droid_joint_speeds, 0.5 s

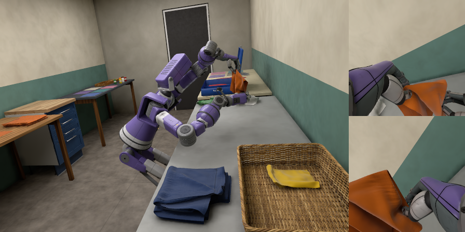R joints 100 44 -53 113 -152 34 -45, 638 -25 253, 32 95 0, 95 -32 0, 0, tips 16 44 122, 20 58 125, 4 58 125, -13 53 121. L joints 162 4 -78 65 63 -111 74, 593 7 388, 23 9 -97, -87 -43 -25, 0, tips 17 -44 122, 21 -58 125, 4 -57 124, -12 -54 121. Torso joints 255. Base. Camera 561 -1602 608, -23 93 -28, 97 20 -12

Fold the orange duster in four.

[0.09, 0.11, -0.04, -0.09, 0.20, -0.13, -0.10, 1.00, 0.000, 0.000, 0.000, 0.000, 0.000, 0.000, 0.000, 0.000, 0.000, 0.000, 0.000, 0.000, 0.00, 0.00, 0.00, 0.00, 0.00, 0.00, 0.00, 0.99, 0.000, 0.000, 0.000, 0.000, 0.000, 0.000, 0.000, 0.000, 0.000, 0.000, 0.000, 0.000, 0.000, 0.000, 0.000, 0.000]
